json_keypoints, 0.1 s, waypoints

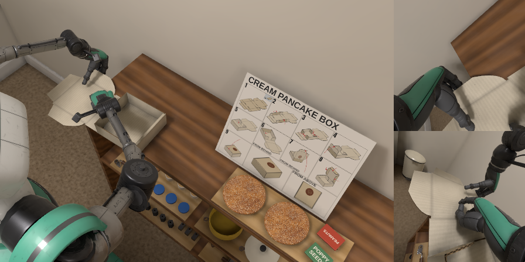R 513 254 759, 7 16 -98, 46 87 17, 0, tips 33 78 95, 29 110 122, 5 40 64, -10 37 58, -22 38 55. L 631 381 772, -21 0 -98, -98 -1 21, 65, tips 14 27 116, 21 -50 123, 4 -54 125, -13 -56 121, -28 -99 105. Base. Camera 13 -578 1948, 45 35 -82, 61 -79 0
{"right": {"points": [503.8, 235.1, 877.3, 508.0, 245.2, 757.4, 517.2, 262.7, 760.9], "thumb": [33.1, 77.9, 94.8], "index": [28.9, 109.5, 121.8], "middle": [5.4, 40.4, 64.0], "ring": [-10.2, 37.2, 58.2], "little": [-22.3, 37.5, 54.6]}, "left": {"points": [656.1, 380.3, 889.5, 589.3, 380.4, 781.3, 671.9, 380.9, 763.3], "thumb": [13.6, 27.4, 116.2], "index": [21.2, -50.2, 123.4], "middle": [4.2, -54.2, 125.1], "ring": [-12.6, -56.0, 121.5], "little": [-28.0, -99.1, 105.1]}, "base": [0.0, 0.0, 0.000]}

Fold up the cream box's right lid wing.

{"right": {"points": [506.9, 235.3, 869.3, 509.6, 240.3, 749.0, 518.9, 257.8, 751.6], "thumb": [33.0, 79.0, 95.6], "index": [24.7, 99.6, 125.1], "middle": [5.5, 39.6, 64.7], "ring": [-10.3, 37.3, 58.2], "little": [-21.9, 37.7, 55.3]}, "left": {"points": [657.3, 380.2, 890.6, 591.8, 380.1, 782.1, 671.7, 380.4, 764.7], "thumb": [13.7, 27.6, 116.1], "index": [20.6, -45.0, 121.2], "middle": [4.1, -54.1, 125.0], "ring": [-12.4, -56.9, 121.6], "little": [-28.0, -99.5, 105.2]}, "base": [-0.3, 0.2, 0.001]}
